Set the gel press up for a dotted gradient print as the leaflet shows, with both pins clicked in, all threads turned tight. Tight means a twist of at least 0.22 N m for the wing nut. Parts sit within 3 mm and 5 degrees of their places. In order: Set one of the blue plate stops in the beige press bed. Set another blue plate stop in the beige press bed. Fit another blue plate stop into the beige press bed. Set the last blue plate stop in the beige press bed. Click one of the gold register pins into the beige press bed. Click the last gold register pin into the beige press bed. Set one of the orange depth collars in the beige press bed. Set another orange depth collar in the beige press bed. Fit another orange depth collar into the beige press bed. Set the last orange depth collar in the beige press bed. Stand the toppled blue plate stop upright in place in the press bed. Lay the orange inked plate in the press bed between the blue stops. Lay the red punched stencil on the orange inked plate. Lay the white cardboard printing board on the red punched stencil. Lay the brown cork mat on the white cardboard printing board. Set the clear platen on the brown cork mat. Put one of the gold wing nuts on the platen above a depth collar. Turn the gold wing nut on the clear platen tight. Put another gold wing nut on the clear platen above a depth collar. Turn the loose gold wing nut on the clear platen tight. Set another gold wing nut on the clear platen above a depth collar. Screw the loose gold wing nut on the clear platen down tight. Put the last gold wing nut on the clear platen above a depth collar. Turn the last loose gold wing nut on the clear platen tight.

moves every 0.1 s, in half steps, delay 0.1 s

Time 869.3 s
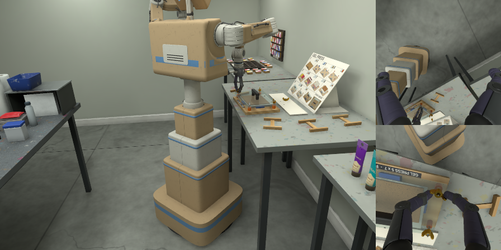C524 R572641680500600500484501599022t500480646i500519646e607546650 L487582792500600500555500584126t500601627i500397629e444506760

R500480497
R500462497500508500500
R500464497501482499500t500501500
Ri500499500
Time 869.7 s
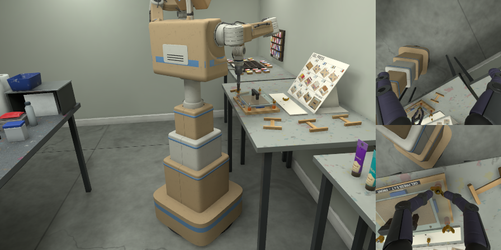C524 R572637680500600500516500599021t500481646i500519646e608545649 L487582792500600500555500584126t500601627i500397629e444506760

R498496496500496500500
R500498497i500501500
R500498497500496500500t500499500i500501500
R500498497500464500500
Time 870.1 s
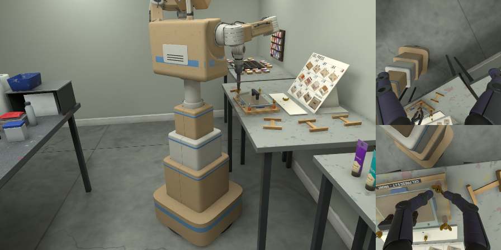C524 R572636680500600500513500599020t500481646i500518646e608543649 L487582792500600500555500584126t500601627i500397629e444506760

R500498497500420500500e497484503
R500498497500392500500
R500496497500386500500
R500498497500384500500
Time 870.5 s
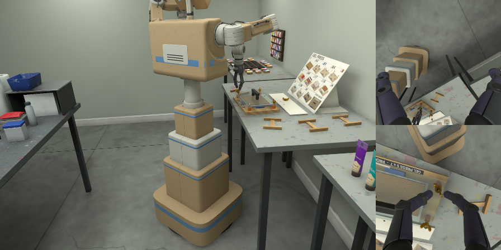C524 R572636680500600500459500591022t500480646i500519646e607541649 L487582792500600500555500584126t500601627i500397629e444506760

R500498497500382500500
R500498497500384500500e492482506
R500498497500386500500
R500496497500386500500
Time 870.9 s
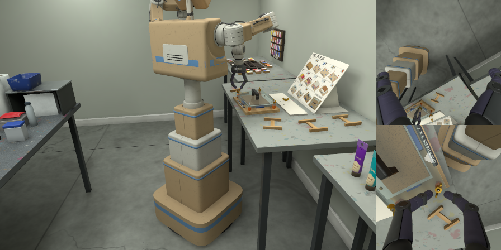C524 R572636680500600500405500532022t500480646i500519646e606538650 L487582792500600500555500584126t500601627i500397629e444506760

R498498496500384500500
R500498497500386500500e493484505
R501498496500386500500
R500496497500384500500
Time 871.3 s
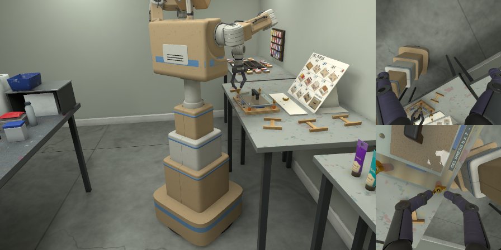C524 R572636680500600500412500452022t500480646i500519646e605535651 L487582792500600500555500584126t500601627i500397629e444506760

R500498497500384500500e489482506
R500498497500386500500
R500498497500386500500
R498514496500410500500
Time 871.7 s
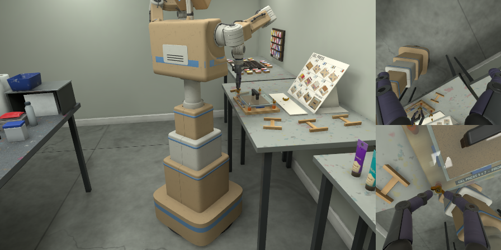C524 R572636680500600500475500403022t500480646i500519646e603531652 L487582792500600500555500584126t500601627i500397629e444506760

R500536497501438501500
R500534497501502501500
R501514499501566499500e503518503
R501500496501602499500
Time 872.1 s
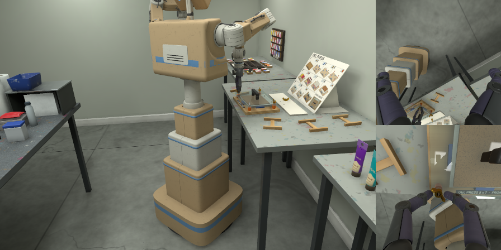C524 R572642680500600500498500400022t500480646i500519646e602535653 L487582792500600500555500584126t500601627i500397629e444506760

R498496496500612500500
R500498497500612500500t500501500
R500498497500610500500i500499500
R500498497500612500500e507516495
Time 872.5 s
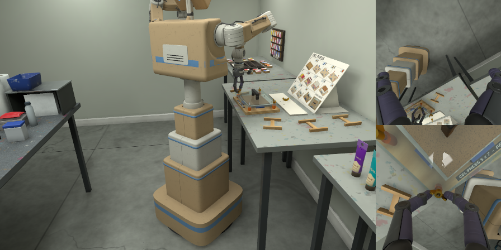C524 R572642680500600500428500430023t500480646i500519647e604538652 L487582792500600500555500584126t500601627i500397629e444506760

R500498497500612500500
R500498497501614499500t500502500
R500498497501610499500
R500498497500610500500e507514495
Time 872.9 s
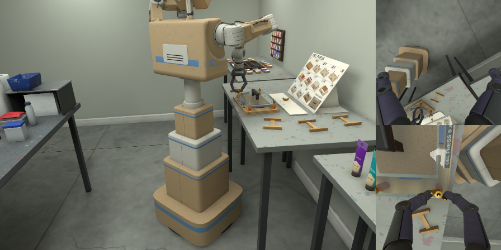C524 R572641680500600500400500502022t500480646i500519647e606542651 L487582792500600500555500584126t500601627i500397629e444506760

R500498497500614500500
R500498497500610500500t500501499
R500498497500610500500i500498500
R500498497501612499500e503512497
